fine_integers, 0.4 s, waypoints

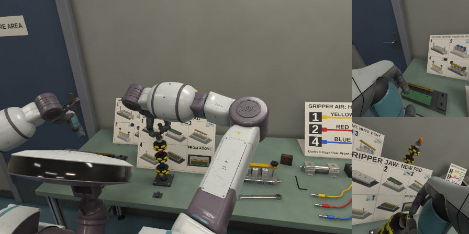R 729 5 263, 0 2 -100, 80 -60 -1, 2, tips 24 41 133, 27 73 135, 8 54 87. L 671 372 279, 24 -27 -93, -75 -66 0, 15, tips 24 -33 133, 26 -83 136, 9 -54 93. Base. Camera -213 -333 798, 88 24 -41, 23 -97 -6
72852,510,26304,-27954,-14069,-149,194,2365,4101,13288,2716,7264,13496,824,5407,8657,67056,37206,27870,26920,-12119,4966,1490,2419,-3345,13314,2581,-8312,13551,876,-5439,9275,0,0,0

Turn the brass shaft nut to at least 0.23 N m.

72761,918,26205,-31369,-1380,-18,0,2546,5025,12998,2812,6462,13137,825,5508,8400,67087,37250,27852,26906,-12118,4972,1557,2432,-3280,13284,2579,-8307,13556,878,-5422,9206,-16,75,-7
